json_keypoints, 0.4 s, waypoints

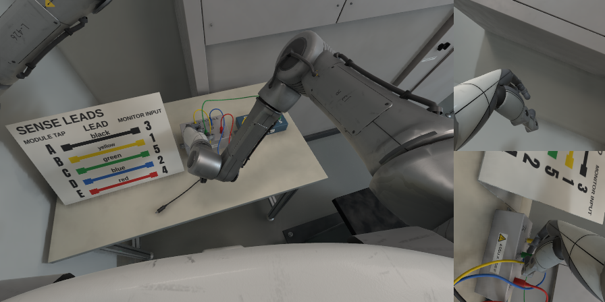R 588 17 91, 69 -50 -53, 59 81 1, 0, tips 18 38 122, 19 60 123, 7 48 67, -11 47 60. L 703 250 549, 51 50 -70, -85 18 -50, 13, tips 16 -30 122, 18 -71 124, 6 -47 80, -11 -44 71. Base. Head -7 58. Camera 124 -6 697, 52 -6 -85, -12 -99 0
{"right": {"points": [505.8, 76.6, 154.6, 582.3, 8.8, 91.0, 594.1, 24.9, 91.2], "thumb": [17.7, 38.3, 121.6], "index": [19.1, 60.0, 123.1], "middle": [7.1, 48.4, 67.5], "ring": [-11.1, 46.9, 60.2]}, "left": {"points": [641.1, 190.5, 633.2, 688.7, 253.2, 541.1, 717.0, 247.1, 557.6], "thumb": [16.2, -29.5, 122.0], "index": [18.2, -71.2, 123.6], "middle": [6.3, -47.0, 80.2], "ring": [-10.7, -43.6, 71.1]}, "base": [0.0, 0.0, 0.000], "head": [-0.117, 1.012]}

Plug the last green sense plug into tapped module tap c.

{"right": {"points": [506.3, 75.4, 142.2, 582.6, 7.7, 78.3, 594.5, 23.9, 78.4], "thumb": [20.7, 63.4, 110.7], "index": [24.1, 36.9, 108.0], "middle": [7.1, 48.4, 67.6], "ring": [-11.1, 46.9, 60.3]}, "left": {"points": [642.2, 190.3, 632.7, 689.5, 253.2, 540.5, 718.0, 247.0, 557.0], "thumb": [16.4, -28.9, 122.0], "index": [18.1, -71.1, 123.6], "middle": [6.7, -47.1, 80.0], "ring": [-10.8, -44.2, 70.7]}, "base": [0.0, 0.1, 0.000], "head": [-0.116, 1.012]}
